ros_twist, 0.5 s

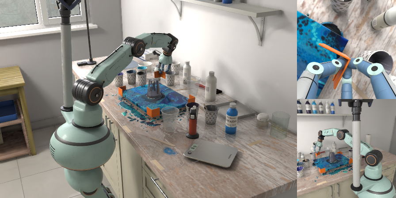R 609 371 1040, -4 37 -93, 99 11 0, 0, tips 0 -9 146, 6 4 146, -5 4 145. Base. Camera -398 -1517 1800, 39 82 -41, 90 -44 -2

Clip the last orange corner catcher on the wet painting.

twist: {linear: {x: 0.000, y: 0.000, z: 0.000}, angular: {x: 0.00, y: 0.00, z: 0.00}}
gripper: {position: 0.023}
thumb: {thumb_x: 0.000, thumb_y: 0.000, thumb_z: 0.000}
index: {index_x: 0.000, index_y: 0.000, index_z: 0.000}
middle: {middle_x: -0.002, middle_y: 0.000, middle_z: 0.002}
cmd_vel: {linear: {x: -0.004, y: 0.093}, angular: {z: -0.008}}
